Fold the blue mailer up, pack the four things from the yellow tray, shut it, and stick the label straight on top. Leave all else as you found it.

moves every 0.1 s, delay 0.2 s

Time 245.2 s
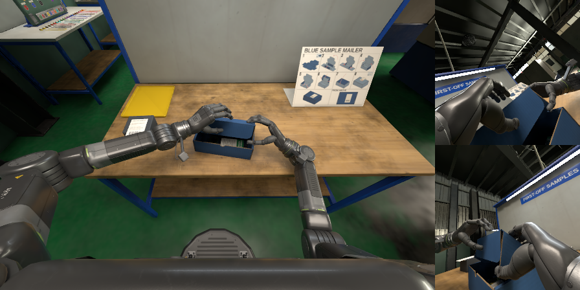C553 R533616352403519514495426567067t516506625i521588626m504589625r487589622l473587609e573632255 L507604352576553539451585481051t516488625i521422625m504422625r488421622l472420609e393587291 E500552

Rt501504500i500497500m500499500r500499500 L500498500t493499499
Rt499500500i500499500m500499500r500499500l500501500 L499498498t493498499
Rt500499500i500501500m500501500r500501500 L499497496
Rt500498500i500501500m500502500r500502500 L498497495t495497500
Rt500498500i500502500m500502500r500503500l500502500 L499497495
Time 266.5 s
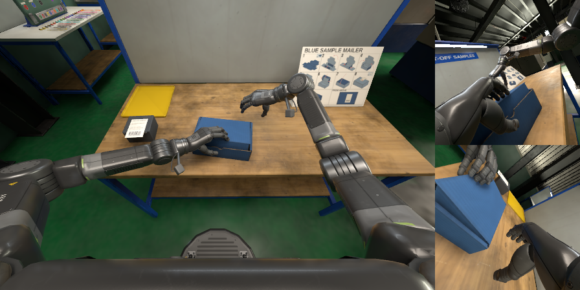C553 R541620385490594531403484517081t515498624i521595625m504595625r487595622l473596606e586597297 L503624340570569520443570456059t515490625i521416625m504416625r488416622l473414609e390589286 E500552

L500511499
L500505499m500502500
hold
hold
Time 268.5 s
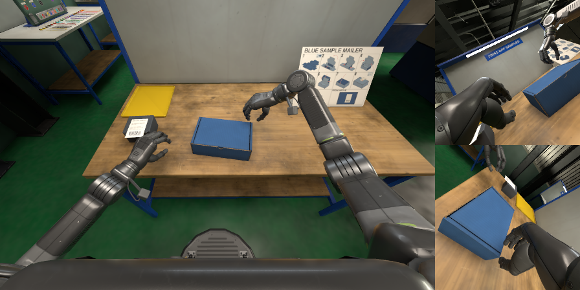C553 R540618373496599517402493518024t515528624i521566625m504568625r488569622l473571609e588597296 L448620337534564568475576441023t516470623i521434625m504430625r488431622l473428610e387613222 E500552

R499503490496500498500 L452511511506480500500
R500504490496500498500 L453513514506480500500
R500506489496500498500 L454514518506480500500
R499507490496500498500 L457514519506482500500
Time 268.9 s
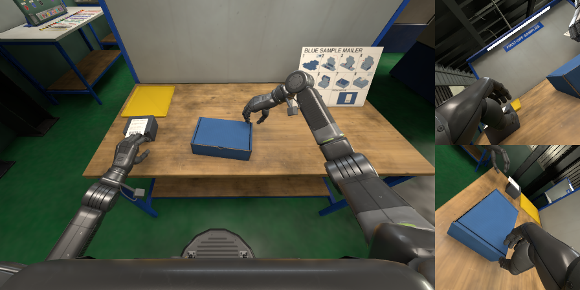C553 R539619369499599512402497517027t515526624i521568625m504568626r488569622l473571609e589597295 L428623340515559580490581442029t515475624i521431625m504431625r488431622l473428610e401621213 E500552

R499505493 L472509514504488500500
L488504506
hold
hold
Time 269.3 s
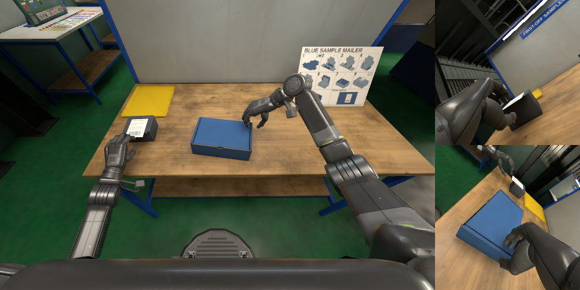C553 R539621365502600508401500517028t515526624i521568625m504569626r488569622l473571609e589598294 L411628347496553585503585447029t515475624i521431625m504431625r488431622l473428610e415630216 E500552

hold
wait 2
L500498501
R500499500
hold
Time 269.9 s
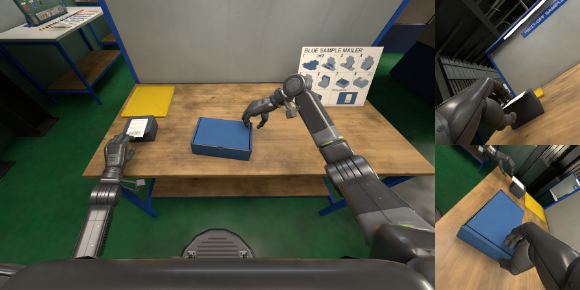C553 R539621365501600507401500517028t515526624i521568625m504569626r488569622l473571609e589598294 L411629347495553585503585448029t515475624i521431625m504431625r488431622l473428610e416630216 E500552

hold
hold
L499499510t500496500i500505500m500505500r500505500l500505500
L499499520
L499499527t500496500i500505500m500505500r500505500l500505500
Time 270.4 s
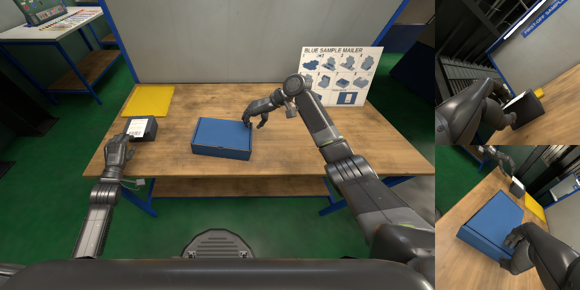C553 R539621365501600507401500517028t515526624i521568625m504569626r488569622l473571609e589598294 L411628347495553585503585448029t515475624i521431625m504431625r488431622l473428610e416630217 E500552

L499500526t500496500i500505500m500505500r500505500l500506500
L499499517t500496500i500505500m500505500r500505500l500506500
L500499507i500505500m500505500r500505500l500506500
R500499499 Lt500496500i500505500m500505500r500506500l500506500
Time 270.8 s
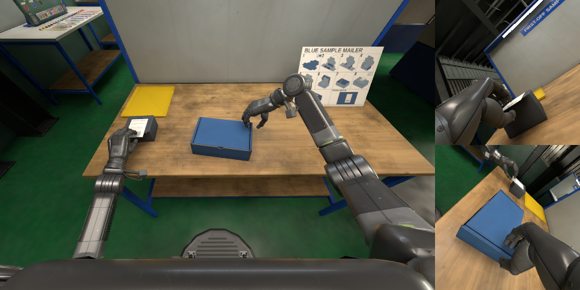C553 R539621365501600507401500517028t515526624i521568625m504569626r488569622l473571609e589598294 L410629357495553585503585448017t515470624i521438625m504438626r488438622l472436610e415631225 E500552

Lt500496500i500505500m500505500r500505500l500506500
Lt500496500i500505500m500506500r500506500l500506500
Lt500496500i500506500m500506500r500505500
Lt500496500i500505500m500501500
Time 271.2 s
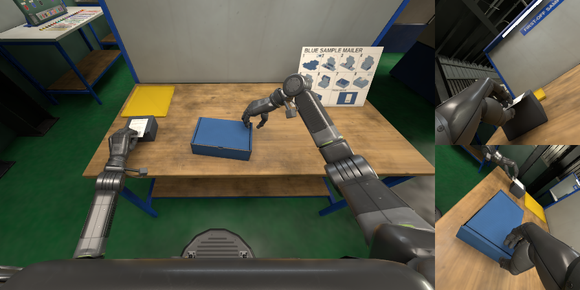C553 R539621365501600507401500517028t515526624i521568625m504569626r488569622l473571609e589598294 L410628358495553585503585448006t515465624i521444626m504444626r488444622l472444610e415631227 E500552

Lt500495500i500502499m500500499
Lt500497499i500503499m500503498r500503500l500503500
Lt500492497i499506498m500505498r500505500l500505500
Lt501487495i499510497m500507498r500503499
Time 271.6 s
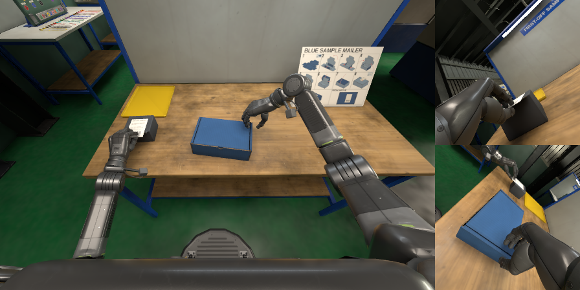C553 R539621365501600507401500517028t515526624i521568625m504569626r488569622l473571609e589598294 L410628358495552585503585448003t515464625i521446626m504446626r488448622l472447610e415631227 E500552

Lt501484494i499510496r500504498
Lr501504498
Lt502486495
hold
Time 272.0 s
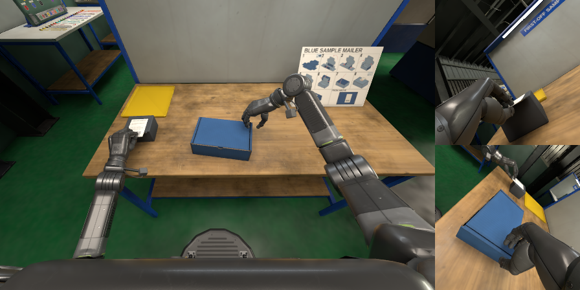C553 R539621365501600507401500517028t515526624i521568625m504569626r488569622l473571609e589598294 L410628358495552585503585448000t515463624i521448626m504447626r487450622l472451610e415631227 E500552

L500497498i499508497
L500488495
L500474492499500500500
L501459489
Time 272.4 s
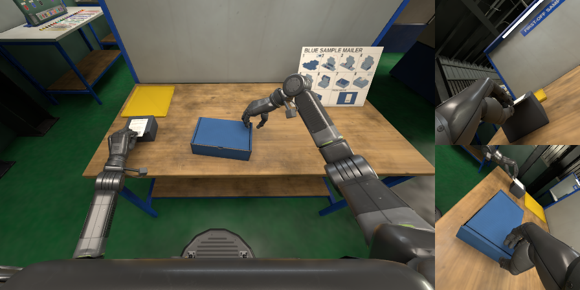C553 R539621365501600507401500517028t515526624i521568625m504569626r488569622l473571609e589598294 L410627358495552585503585448000t515461624i521449626m503448626r488450622l472451610e415631227 E500552

L502449490t501490496i500509496
L505447491
L516456493
L532471496500502501500
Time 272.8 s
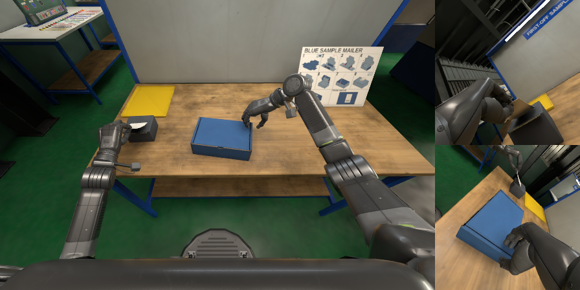C553 R539621365501600507401500517028t515526624i521568625m504569626r488569622l473571609e589598294 L411612355495553585503585447000t516460623i521449625m504449625r488453621l472451610e411630226 E500552

L547486499500503501500
L555494501501504502500e530512511
L558497502501504502500e536512511
L558498502500504502500e536510511
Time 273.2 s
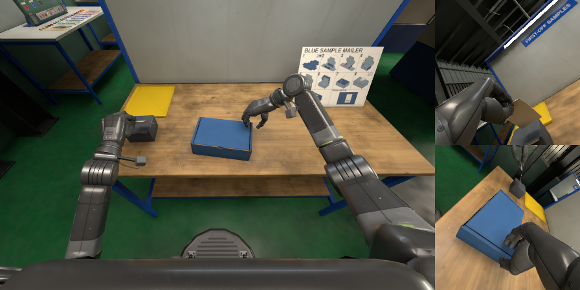C553 R539621365502600507401500517028t515526624i521568625m504569626r488569622l473571609e589598294 L424602353497553585501585447000t516460623i522450625m504449625r488453621l472451610e413631230 E500552

L558498501500504501500e530507511
L558498501500504501500e520504512
L558498501500504501500e513502514
L558499501500504502500e511501517
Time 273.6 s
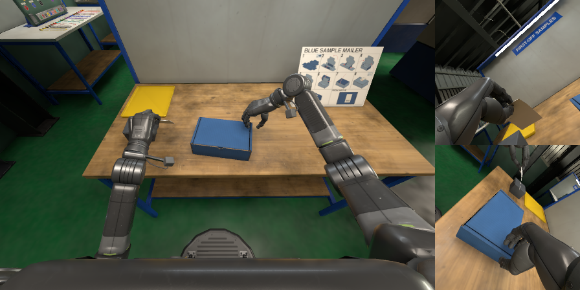C553 R539621365501600507401500517028t515526624i521568625m504569626r488569622l473571609e589598294 L446601354499552585496585448000t516460623i522450625m504449625r488453621l472451610e427635234 E500552

L557499501500504502500e508500520
L557499501500504501500e507499523
L556498502500504501500e506498527
L555499501500504501500e505496531
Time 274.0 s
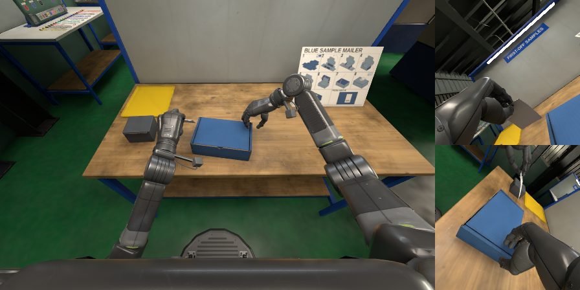C553 R539621365501600507401500517028t515526624i521568625m504569626r488569622l473571609e589598294 L469601354502553585492585448000t516460623i522450625m504449625r488454621l472451610e432636240 E500552

L552499501500504502500e503495532
L547500501500504501500e503493531
L542501501500503501500e503492530
L538502500500503501500e503492529
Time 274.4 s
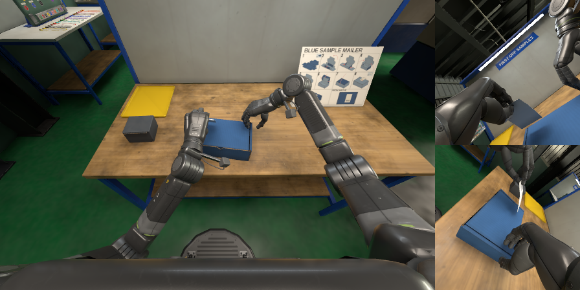C553 R539621365501600507401500517028t515526624i521568625m504569626r488569622l473571609e589598294 L491601355505552585487585448000t516460623i522450625m504449625r488454621l472451610e435635251 E500552

L536502500500503501500e504491530
L534501500e510493523
L527501500500502500500
L515500499t500490497i498508497m501504498
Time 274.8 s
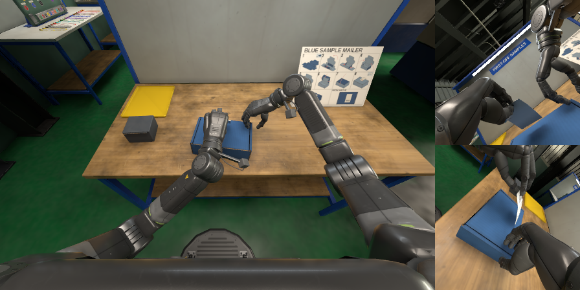C553 R539621365501600507401500517028t515526624i521568625m504569626r488569622l473571609e589598294 L506602355508552585484585449000t516460623i522450625m504449625r488454621l472451610e436631262 E500552

hold
hold
hold
hold
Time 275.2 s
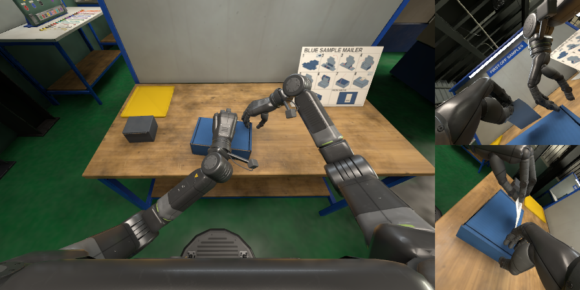C553 R539621365501600507401500517028t515526624i521568625m504569626r488569622l473571609e589598294 L512602355509552585484585449000t515460623i521449625m504449625r488454621l472451610e440630266 E500552

hold
L498499499
hold
hold
L498499498
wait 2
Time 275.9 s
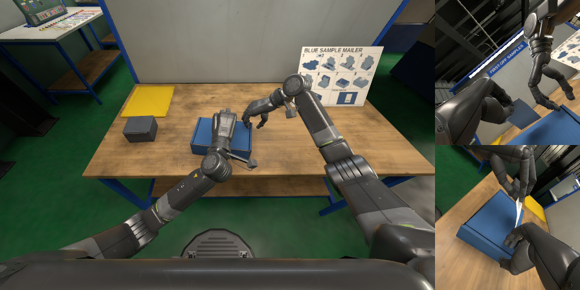C553 R539621365501600507401500517028t515526624i521568625m504569626r488569622l473571609e589598294 L511603355509552585484585449000t515460623i521449625m504449625r488454621l472451610e440630266 E500552

L499504501500500497500
L499509502500500494500
L498511501499500494500
R498499499 L498510497
